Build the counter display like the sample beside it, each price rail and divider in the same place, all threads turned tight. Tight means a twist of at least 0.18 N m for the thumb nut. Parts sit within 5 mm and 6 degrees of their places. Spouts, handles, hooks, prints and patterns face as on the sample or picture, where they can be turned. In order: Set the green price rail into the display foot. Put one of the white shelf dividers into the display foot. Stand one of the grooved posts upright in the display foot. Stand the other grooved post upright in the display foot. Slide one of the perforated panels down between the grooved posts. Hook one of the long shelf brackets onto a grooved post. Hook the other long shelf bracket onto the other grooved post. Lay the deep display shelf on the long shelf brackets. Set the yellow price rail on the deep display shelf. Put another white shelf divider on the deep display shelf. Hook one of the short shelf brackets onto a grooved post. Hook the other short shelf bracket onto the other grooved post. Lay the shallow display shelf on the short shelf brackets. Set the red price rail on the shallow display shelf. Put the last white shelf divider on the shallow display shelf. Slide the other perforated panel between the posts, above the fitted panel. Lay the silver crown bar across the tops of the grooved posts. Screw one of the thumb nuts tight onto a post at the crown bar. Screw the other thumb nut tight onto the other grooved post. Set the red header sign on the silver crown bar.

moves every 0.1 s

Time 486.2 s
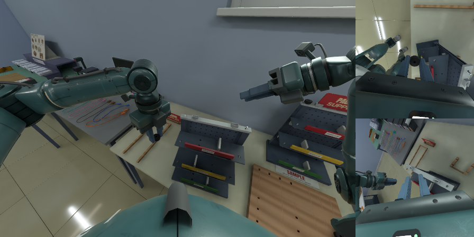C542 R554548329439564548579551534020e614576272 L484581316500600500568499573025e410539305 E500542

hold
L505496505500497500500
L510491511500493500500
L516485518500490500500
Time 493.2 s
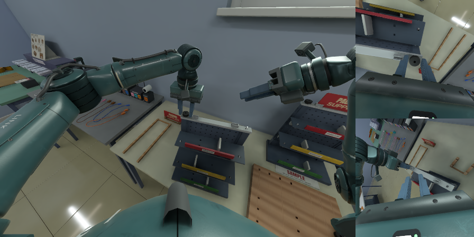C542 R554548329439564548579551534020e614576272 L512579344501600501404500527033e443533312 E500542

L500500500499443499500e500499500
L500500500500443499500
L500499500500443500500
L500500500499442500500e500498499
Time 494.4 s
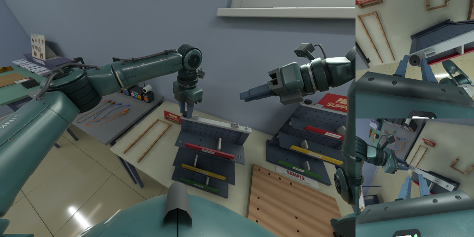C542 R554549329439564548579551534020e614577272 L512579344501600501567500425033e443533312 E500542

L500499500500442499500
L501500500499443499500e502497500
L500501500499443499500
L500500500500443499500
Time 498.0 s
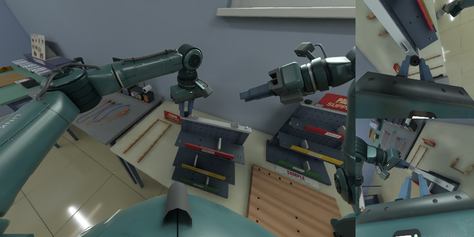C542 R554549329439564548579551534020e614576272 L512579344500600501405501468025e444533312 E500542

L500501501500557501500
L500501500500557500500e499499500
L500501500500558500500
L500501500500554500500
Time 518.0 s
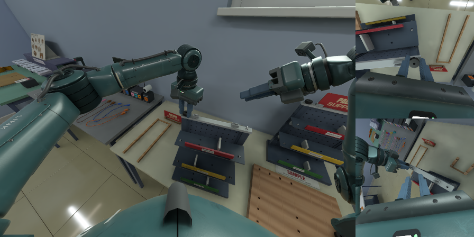C542 R554548329439564548580550534020e614576272 L511579344501600501428500570025e444533312 E500542

L502500499
L502500499500503500500
hold
L503500499500502500510
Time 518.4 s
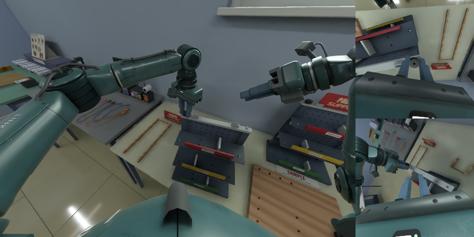C542 R554548329439564548580551534020e614576272 L511579344500600501432500573025e443533312 E500542

L503500499500502500509
hold
hold
hold
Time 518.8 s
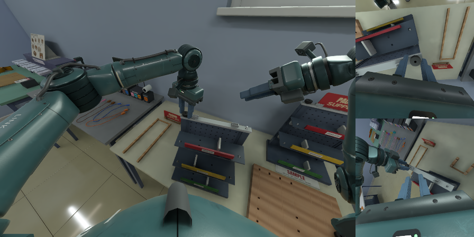C542 R554548329439564548579551534020e614576272 L512579344500600501433500574034e444533312 E500542

hold
hold
R506507496500499499526 L499491500
R513514492501498497500 L499482500
R522523486502497495500 L498472499501498499500
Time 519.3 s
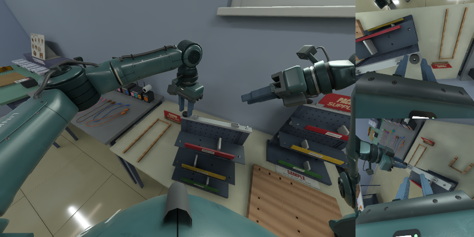C542 R556551328440565547580549535032e615578268 L512575344500600501433500574034e444531312 E500542

R529530482503496493500 L496468497501496498500
R533535479504495492500e511515448 L486473495502491496500
R535537478505495490500e508513444 L475481493503486494500
R535537478505494489500e500516448 L463492491504482492500
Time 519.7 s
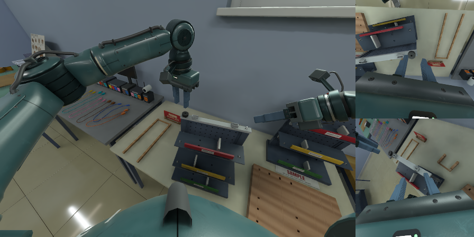C542 R570566319445568548582537543046e619585247 L505564342506600505424501565034e435527311 E500542

R536537478505493488500e493518453 L455500489504480491500
R536538477504492487500e494511451 L452504488502481490500
R537538476504491486500e493507452 L452505487502482490500
R537537476504490486500e494502453 L452505486501483491500
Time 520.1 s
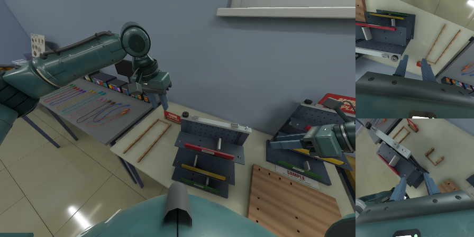C542 R586583308453575547582518555046e615591226 L485565338518597513409511541034e408532304 E500542

R538537476503489485500e494498456 L451505487501484491500
R538537475502488484500e492498462 L452505487500484491500
R538536474502487484500e490499468 L453505487500484490500
R538536474501486484500 L457504489500485490500
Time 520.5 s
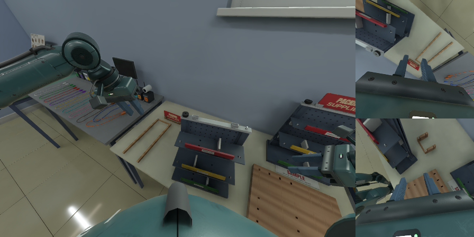C542 R603598296463583542573497569046e611590209 L464567332528594520405525517034e386537286 E500542

R539535473500484483500 L462504490499486491500
R539535473498484484500 L472503493499490494500
R539535473497483484500 L482502496499493496500
R539534472496483485500 L491501498
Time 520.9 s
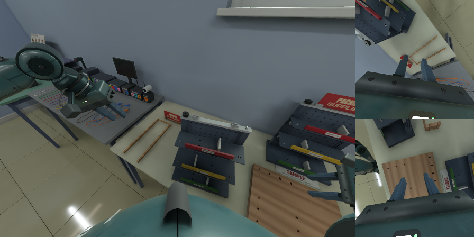C542 R619614284475591533551484584046e609587199 L451568329534591524406535502034e376539272 E500542

R539533472495483486500
R539533472494483487500 L500500500500500500500
R539533472493482488500e502492493
R539533471492482489500e502494496
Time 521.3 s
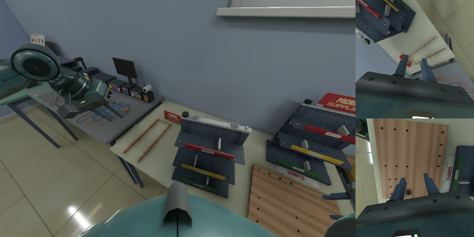C542 R636629270486597519524485596046e609583194 L451568329534591524406535501034e375540271 E500542

R538532471492483489500e505491497
R535530474492484491500
R530527477492485492500
R522521484494488494500
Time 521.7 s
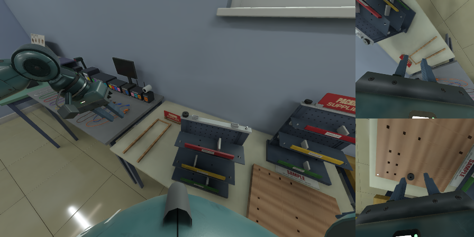C542 R651642258496600504499496600046e612579194 L451568329534591524406535501034e375540271 E500542

R514515490496492496500
R507507495498496497500
hold
hold
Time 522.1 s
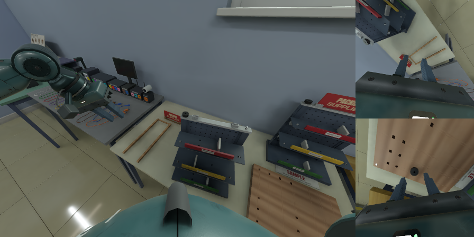C542 R655646255500600500490500600046e613578194 L451568329534591524406535501034e375540271 E500542

hold
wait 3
R500500502
hold
hold
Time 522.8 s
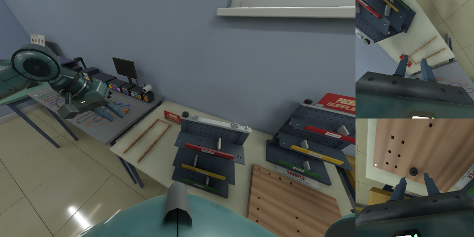C542 R655646256500600500491500600046e613578194 L451568329534591524406535501034e375540271 E500542

hold
R500509499
R500518498500501500500
R499523498
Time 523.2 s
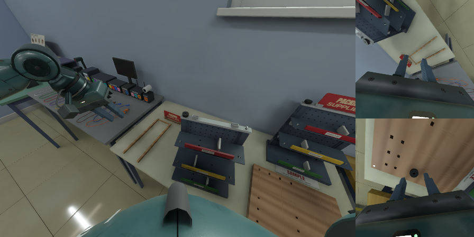C542 R655650255500600500491500600046e613579195 L451568329534591524406535501034e375540271 E500542

R500524499
R500520500
R500513500
R500506500
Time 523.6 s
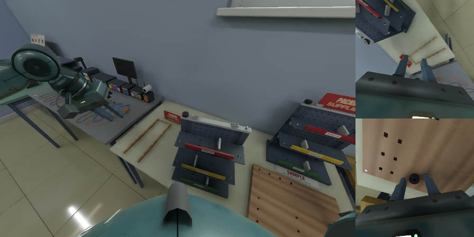C542 R654658255500600500491500600046e612582197 L451568329534591524406535501034e375540271 E500542

hold
hold
R500500500500500500475
hold
hold
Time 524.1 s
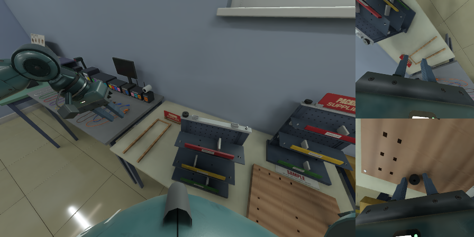C542 R654658255500600500491500600036e612582197 L451568329534591524406535501034e375540271 E500542

hold
hold
hold
hold
R500500500500500500495
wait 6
R500491500
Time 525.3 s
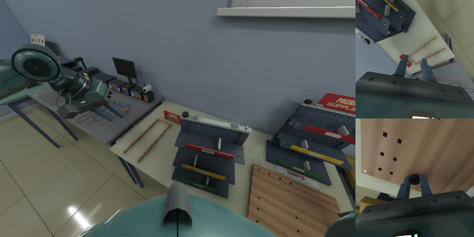C542 R654658255500600500491500600025e612582197 L451568329534591524406535501034e375540271 E500542

R500481500
R500472500
R500468500
R500472500
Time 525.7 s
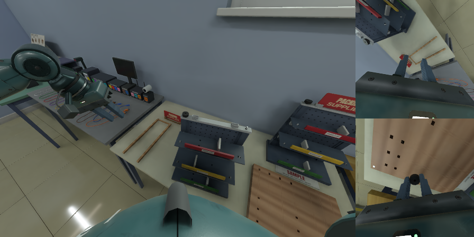C542 R655647255501600500492500600025e613578194 L451568329534591524406535501034e375540271 E500542

R500481500
R500490500
R500497500
hold
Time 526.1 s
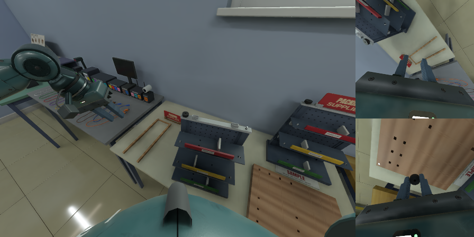C542 R655642255500600500492500600025e613576193 L451568329534591524406535501034e375540271 E500542

hold
B501501500
B504506500
B508514500
B512521500
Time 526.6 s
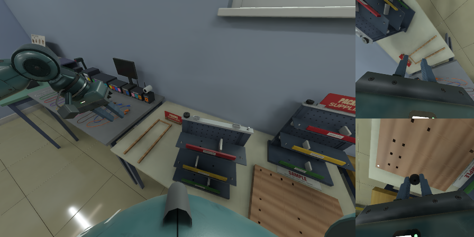C542 R654643255500600500492500600025e613576194 L450568329534591524406535501034e374540271 E500542

B516527500
B518531501
B520533501
B520533501
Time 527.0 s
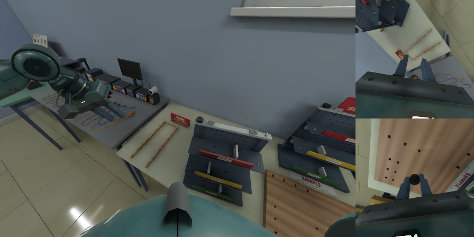C542 R655642255500600500492500600025e613576193 L451568329534591524406535501034e375540271 E500542

B519531500
B517528500
B514524500
B511519501
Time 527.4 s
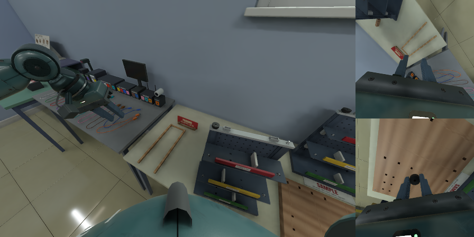C542 R655642255501600500492500600025e614576193 L451568329534591524406535501034e375539271 E500542

B507512500
hold
hold
hold
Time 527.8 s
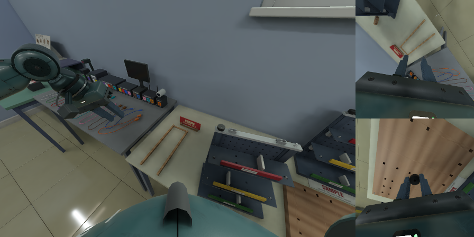C542 R655642255500600500492500600025e613576193 L451568329534591524406535501034e375540271 E500542

hold
hold
hold
hold
